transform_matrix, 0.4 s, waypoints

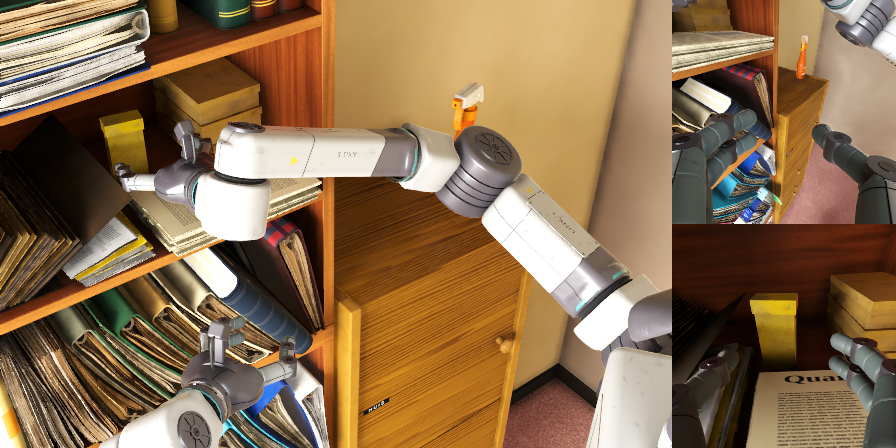R 722 -278 1572, 77 -60 -23, -61 -79 0, 83, tips 0 -50 145, 12 50 147, -12 50 147. L 497 -80 1472, -5 -96 -26, -100 5 0, 49, tips 0 34 146, 12 -32 147, -12 -32 147. Camera 174 678 2281, 23 -76 -61, -96 -29 0
right matrix: 0.180 -0.614 0.768 0.722 -0.141 -0.789 -0.598 -0.278 0.973 0.000 -0.229 1.572; gripper: 0.083; thumb: 0.000 -0.050 0.145; index: 0.012 0.050 0.147; middle: -0.012 0.050 0.147
left matrix: -0.011 -0.999 -0.045 0.497 -0.258 0.047 -0.965 -0.080 0.966 0.001 -0.259 1.472; gripper: 0.049; thumb: 0.000 0.034 0.146; index: 0.012 -0.032 0.147; middle: -0.012 -0.032 0.147

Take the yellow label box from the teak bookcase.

right matrix: 0.181 -0.615 0.768 0.752 -0.141 -0.789 -0.598 -0.293 0.973 0.000 -0.229 1.567; gripper: 0.073; thumb: 0.000 -0.044 0.145; index: 0.012 0.046 0.147; middle: -0.012 0.046 0.147
left matrix: -0.012 -0.999 -0.045 0.496 -0.259 0.047 -0.965 -0.080 0.966 0.000 -0.259 1.472; gripper: 0.050; thumb: 0.000 0.035 0.146; index: 0.012 -0.033 0.147; middle: -0.012 -0.033 0.147
